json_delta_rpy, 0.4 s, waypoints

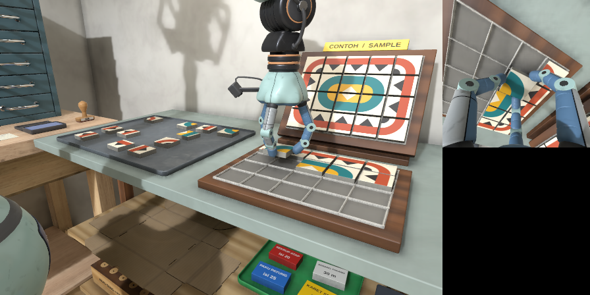R 437 -275 53, 0 0 -100, 100 -3 0, 47, tips 0 -27 145, 30 16 146, -30 16 146. Base. Camera -68 -480 229, 78 54 -31, 56 -83 -1

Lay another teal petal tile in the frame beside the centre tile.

{"arm": {"position": {"x": 0.1, "y": -2.3, "z": -1.0}, "rotation": {"roll": -0.2, "pitch": 0.0, "yaw": -0.1}, "grip": 0.23, "thumb": {"thumb_x": 0.0, "thumb_y": 15.4, "thumb_z": -6.4}, "index": {"index_x": -30.9, "index_y": -11.3, "index_z": -14.0}, "middle": {"middle_x": 30.8, "middle_y": -11.8, "middle_z": -13.1}}, "base": {"forward": -0.1, "left": 0.0, "turn_left": 0.0}}
